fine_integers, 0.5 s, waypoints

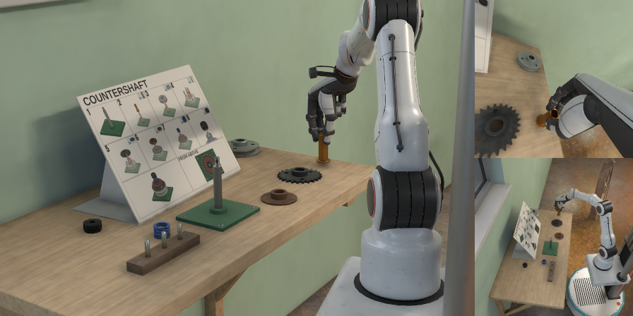R 366 -615 84, 0 0 -100, 65 -76 0, 15, tips 21 49 176, 34 85 178, 8 86 178, -14 58 83, -31 58 75. Base. Camera -124 1343 652, 34 -89 -30, -94 -35 -2
36625,-61452,8358,29445,10906,-3,1541,2114,4897,17620,3411,8501,17791,819,8635,17751,-1389,5779,8330,-3056,5798,7523,0,0,0

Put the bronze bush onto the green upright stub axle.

39224,-53351,13820,29452,10917,-1,81,2322,6911,16949,3201,7445,17425,795,7658,17356,-1437,5935,8057,-3057,5891,7270,-3,4,0
